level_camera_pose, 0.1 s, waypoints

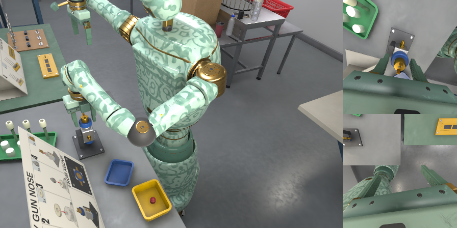R -336 507 1033, 1 100 0, -65 1 76, 110. L -268 685 703, 0 100 0, 84 0 54, 56. Base. Camera 821, 6 66 75, 100 -9 0
R416627508501600500435501576110 L433671426500600500584500554056 B500500500

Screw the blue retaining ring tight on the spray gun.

R416627508500600500435500576110 L433671426500600500533500595056
